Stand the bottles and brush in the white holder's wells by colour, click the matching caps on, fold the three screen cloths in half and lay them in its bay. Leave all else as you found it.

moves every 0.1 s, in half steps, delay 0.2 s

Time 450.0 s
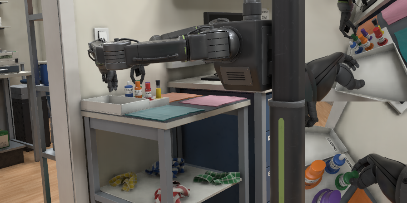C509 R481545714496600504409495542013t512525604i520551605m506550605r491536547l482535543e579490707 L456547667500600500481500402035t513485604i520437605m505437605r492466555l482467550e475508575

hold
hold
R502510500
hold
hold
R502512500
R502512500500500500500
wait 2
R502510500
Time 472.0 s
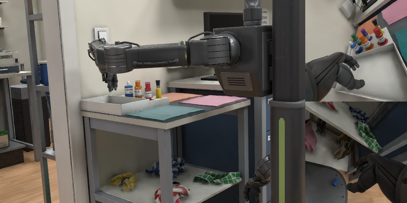C509 R599674648500600500465500594046t512510604i520569605m505569605r491534555l482533550e660576624 L456546667500600500481500402035t513485604i520437605m505437605r492466555l482467550e475512576

R500548500e504552499 Le501530508
R502546500e506550499 Le501530508
R502542500e506546499 Le501528508
R502538500e504542499 Le501524508
R500534500e500536500 L502500500e501520506
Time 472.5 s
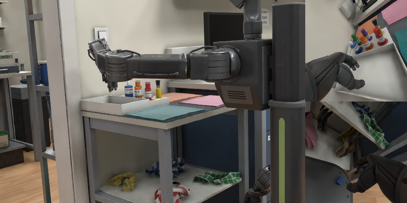C509 R599684648500600500465500594046t512510604i520569605m505569605r491534555l482533550e660586624 L456546667500600500481500402035t513485604i520437605m505437605r492466555l482467550e475518577

R500532500e500532500 Le501518506
R500528500e498526500
R500522500e500522500 Le501512504
R502518500e500516500
R502512500e500512500
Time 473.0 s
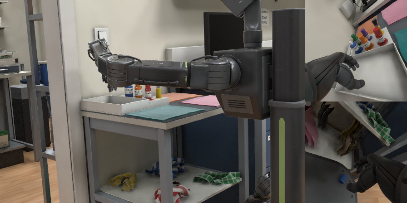C509 R599690648500600500465500594046t512510604i520569605m505569605r491534555l482533550e661593624 L456546667500600500481500402035t513485604i520437605m505437605r492466555l482467550e476521578

R502508500
hold
hold
hold
hold
hold
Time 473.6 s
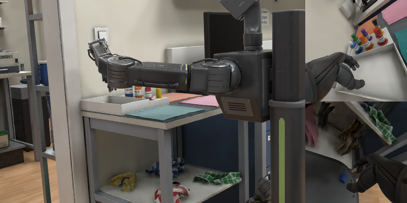C509 R599692648500600500465500594046t512510604i520569605m505569605r491534555l482533550e661594624 L456546667500600500481500402035t513485604i520437605m505437605r492466555l482467550e476522579

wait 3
R500506500
R498512500i500499500m500499500e497508515
R496518503498500500500e492514522
R496524503e489516527
R497526505t500501500e484516525
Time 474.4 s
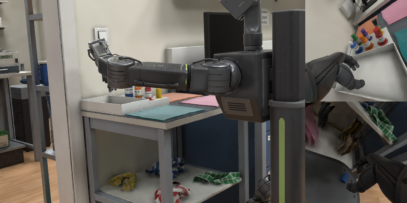C509 R599693648500600500465500594045t512510604i520568605m505568605r491534555l482533550e660595625 L456546667500600500481500402035t513485604i520437605m505437605r492466555l482467550e476522579

R498526502e484514525
R498520502e486512523
R500516502e490510520
Re495506515
hold
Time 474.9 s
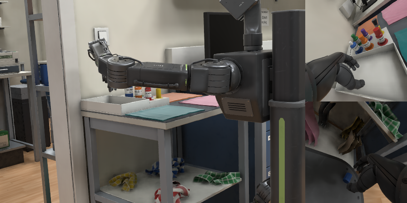C509 R598698648500600500465500594044t512511604i520568605m505568605r491534555l482533550e657598630 L456546667500600500481500402035t513485604i520437605m505437605r492466555l482467550e476522579

R500502500
hold
hold
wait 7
R500504500
R500506500
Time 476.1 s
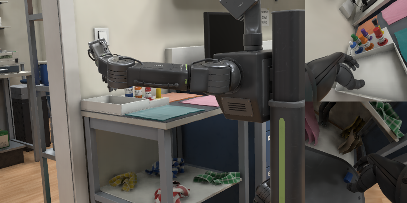C509 R598699648500600499465501594044t512511604i520568605m505568605r491534555l482533550e656599631 L456546667500600500481500402035t513485604i520437605m505437605r492466555l482467550e476522579

R500510500
R500512500
R502512500
R502512500
R500512500
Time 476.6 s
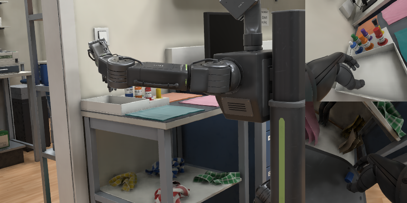C509 R598701648500600499465501594044t512511604i520568605m505568605r491534555l482533550e655599631 L456546667500600500481500402035t513485604i520437605m505437605r492466555l482467550e476522579

R500514498
R500512498500500502500
R500512498
R500510500
R500508500
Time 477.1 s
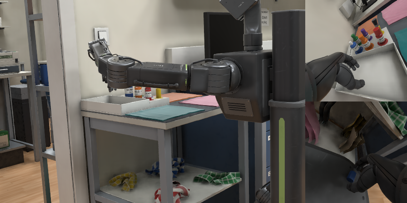C509 R598703648500600500464500593044t512511604i520568605m505568605r491534555l482533550e653600632 L456546667500600500481500402035t513485604i520437605m505437605r492466555l482467550e476522579

hold
hold
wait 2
Rt500502500i500498500m500498500
Rt500505500i500495500m500495500
hold
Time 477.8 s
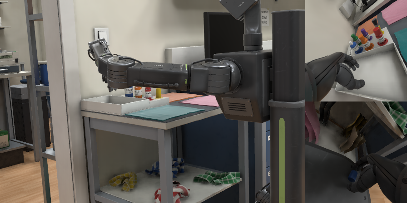C509 R598704648499600500465500594044t512511604i520568605m505568605r491534555l482533550e652601632 L456546667500600500481500402035t513485604i520437605m505437605r492466555l482467550e476522579

Rt500505500i500495500m500495500
Rt500504500i500495500m500495500
Rt500504500m500495500
Rt500504500i500495500m500495500
Rt500504500i500496500m500495500
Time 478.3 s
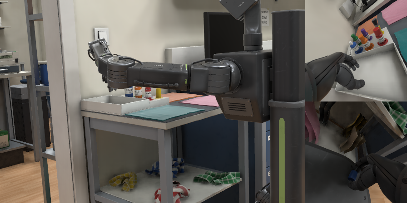C509 R598704648499600500465500594030t513518604i520560605m505560605r491534555l482533550e652601632 L456546667500600500481500402035t513485604i520437605m505437605r492466555l482467550e476522579

Rt500504500i500496500m500495500
Rt500504500i500495500m500495500
Rt500499500m500499500
Rt500502500i500499500m500499500
Rt500508498i499499499m500497498r500500499l500500499
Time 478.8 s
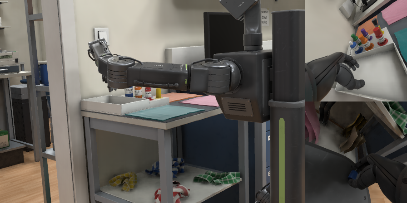C509 R598704648499600500465500594022t513521605i520555606m505555606r491534555l482533550e652601632 L456546667500600500481500402035t513485604i520437605m505437605r492466555l482467550e476522579

Rt501512497i499498499m500496498r500500497l501500498
hold
Ri500495499m500495499l501501498
Rr500500498l501500498
Rr500500498
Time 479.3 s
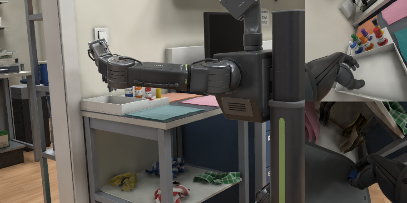C509 R598704648499600500465500594020t513523604i520556605m506555605r491534553l482533548e652601632 L456546667500600500481500402035t513485604i520437605m505437605r492466555l482467550e476522579

Rr500500498l500500498
hold
Rm499495498r500500498l500500498
hold
hold
Rt501509498r500501498l500501499
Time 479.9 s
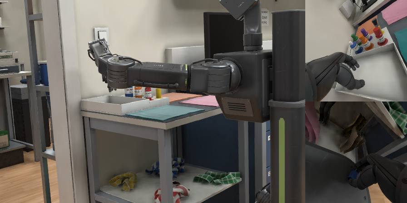C509 R598704648499600500465500594020t513522604i520555605m505554606r492534549l482533544e652601632 L456546667500600500481500402035t513485604i520437605m505437605r492466555l482467550e476522579

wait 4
R502494500
R502486500502502500500
R504474499
R504466497
R504462497500500500500
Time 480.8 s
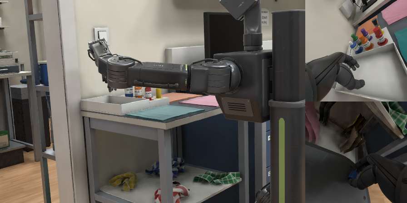C509 R598703648500600500465500594020t513522604i520555605m505554605r492534548l482534543e653600631 L456546667500600500481500402035t513485604i520437605m505437605r492466555l482467550e476522579

R504460497
R504462497
R504464499
R504470497
R502478500
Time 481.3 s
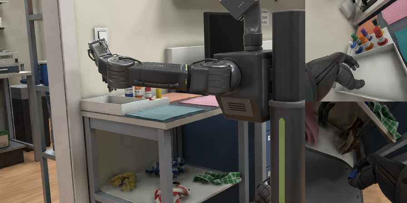C509 R598695648500600500465500594020t513522604i520555605m505554605r492534548l482534543e659597630 L456546667500600500481500402035t513485604i520437605m505437605r492466555l482467550e476522579

R502488500
hold
hold
hold
hold
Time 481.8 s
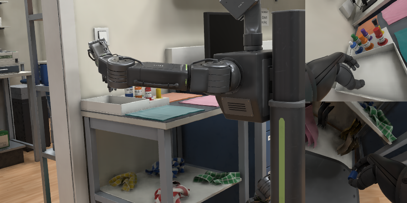C509 R599692648500600500465500594020t513522604i520555605m505554605r492534548l482534543e661596629 L456546667500600500481500402035t513485604i520437605m505437605r492466555l482467550e476522579

R500496500 L502500500
R500492500e500494502 Le500498498
R502488500e498488502 Le500496498
R502484500e498482502 Le499492496
R502478500e498478500 Le499490496
R500474500e498476500 Le499486494
R500470500e498472500 Le499484494
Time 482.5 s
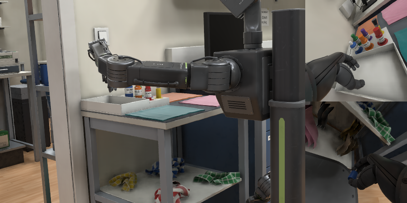C509 R599689648500600500465500594020t513522604i520555605m505554605r492534548l482534543e661593630 L456547667500600500481500402035t513485604i520437605m505437605r492466555l482467550e475521578

R500466500t499509498r500501499l500501499e498468500 Le499482494
R500462500e498464500 Le499480494
R500458500e498460500 L502500500e499478494
R502456500e498456500 Le499476494
R502452500e498452500 Le499474494
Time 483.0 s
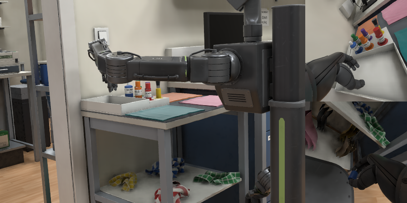C509 R599682648500600500465500594020t512522604i520555605m505554605r492535547l482535543e662586630 L456547667500600500481500402035t513485604i520437605m505437605r492466555l482467550e475517577

R502450500e498450500 Le499472494
R500446500t502509498r500501500e498448500 Le499470494
R500444500e500446500 Le499470496
R500442500e500444500 Le499470496
R502440500e502444500 Le501468496
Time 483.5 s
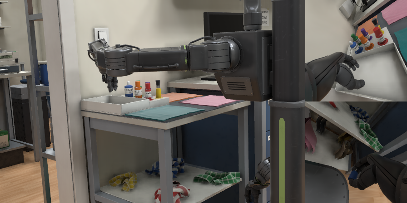C509 R599672648500600500465500594020t512522604i520555605m505554605r492536547l482535542e662575630 L456547667500600500481500402035t513485604i520437605m505437605r492466555l482467550e475511576

R502440500e502444500 Le502468498
R502440500e502444500 Le502468498
R502440500e502444500 Le502470500
R500438500e502444500 Le502470500
R500440500e502444500 Le502470502
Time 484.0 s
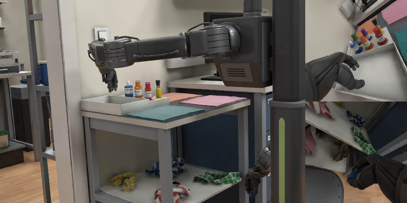C509 R599659648500600500465500594020t513522604i520555605m505554605r492536547l482535542e662564630 L456547667500600500481500402035t513485604i520437605m505437605r492466555l482467550e475505576

R500442500e500444500 Le502470502
R502444500e500444500 Le502468502
R502444500e500444500 Le505468503
R502444500e500446500 Le505468503
R502446500e498446500 Le505470503
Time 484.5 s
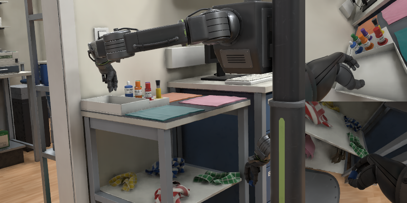C509 R599647648500600500465500594020t513522604i520555605m505554605r492536547l482535542e663552629 L456547667500600500481500402035t513485604i520437605m505437605r492466555l482467550e476499576

R502450500e496448501 Le505470505
R502452500e494448501 Le505470505
R500456500e492450500 Le505470507
R500458500e494454501 Le505472507
R500462500e496462501 L504498499e505476505
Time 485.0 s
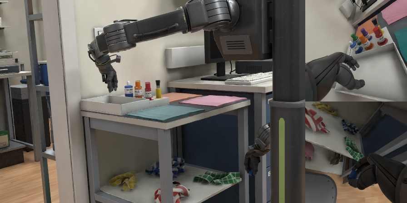C509 R599637648500600500465500594020t513522604i520555605m505554605r492536547l482535542e662541630 L456547667500600500481500402035t513485604i520437605m505437605r492466555l482467550e477492577

R502466500e498468500 Le505480505
R502472500e500472500 Le503484504
R502476500e500476500 L502496498e503488504
R502480500e498482500 Le503490504
R500484500e498486500
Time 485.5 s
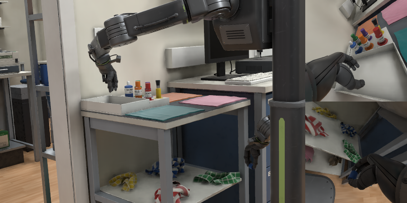C509 R599630648500600500465500594020t513522604i520555605m505554605r492536547l482535542e661534630 L456547667500600500481500402035t513485604i520437605m505437605r492466555l482467550e478488578

R500488500e500490500
hold
hold
hold
hold
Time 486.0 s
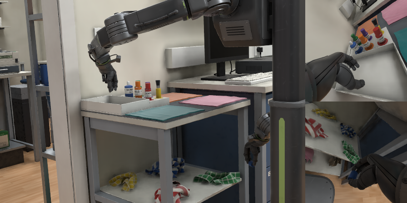C509 R599628648500600500465500594020t513522604i520555605m505554605r492536547l482535542e661532630 L456547667500600500481500402035t513485604i520437605m505437605r492466555l482467550e478487578

R502496500
R498486498498498502500
R491468498494496509500
R480442493487492519500
R471410487480486526500
R461380477475480531500
R455352464472472536500e574446537
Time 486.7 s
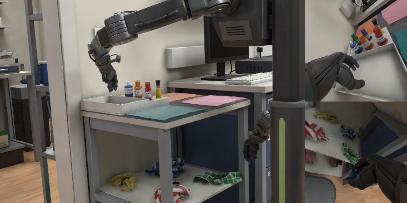C509 R596622647494600496463502593020t513522604i520555605m505554605r492536547l482535542e667529631 L456547667500600500481500402035t513485604i520437605m505437605r492466555l482467550e478487578

R452332452470468536500e573442541
R455322445468466535500e565442543
R461326444469468530500e553450543 L502498500
R468346449474472525500e538460538
R480382459481478518500e526472530
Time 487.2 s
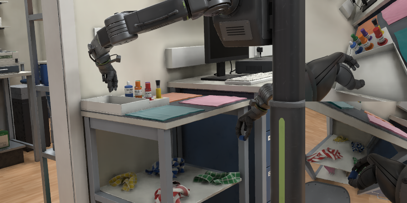C509 R587591638475593473444509583020t513522604i520555605m505554605r492536547l482535542e681518639 L456547667500600500481500402035t513485604i520437605m505437605r492466555l482467550e478487578

R489424474488484510500e514482520
Re506492511
hold
hold
Rt500509498i499495498m500495498
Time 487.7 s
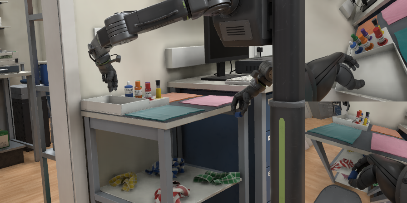C509 R583571632471587460433512574020t513522604i520555605m505554605r492536547l482535542e685514643 L456547667500600500481500402035t513485604i520437605m505437605r492466555l482467550e478487578

hold
hold
R498498498
R487494498500494502500
R473488497501488504500e479526530
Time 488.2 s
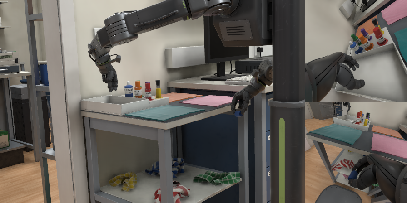C509 R583571632471587459433512573020t512522604i520554605m505554605r492536547l482535542e685514643 L456547667500600500481500402035t513485604i520437605m505437605r492466555l482467550e478487578

R457480496501478506500e466540555
R444472496501468508500e452548578
R440464495502460510500e438548601
R441462499502454512500e429540621
R450462503502448512500e424524638
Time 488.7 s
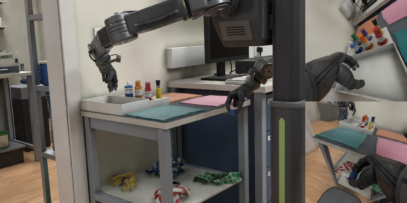C509 R575568631473586457424509564020t512522604i520554605m505554605r492536547l482535542e677522654 L456547667500600500481500402035t513485604i520437605m505437605r492466555l482467550e478487578

R459464512500448512500e426502648
R473466519500448512500e434478647
R483470528498454513500e444460637
R491476530498462511500e459450618
R498482531498472509500e471448593
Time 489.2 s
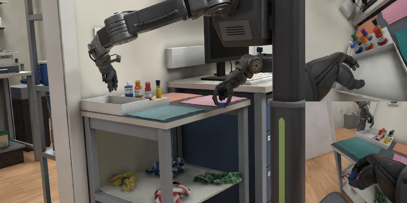C509 R566561632483585450406501534020t512522604i520554605m505554605r492536547l482535542e663522681 L456547667500600500481500402035t513485604i520437605m505437605r492466555l482467550e478487578

R500486524497480507500e482456565
R503492516e489472539
hold
hold
hold
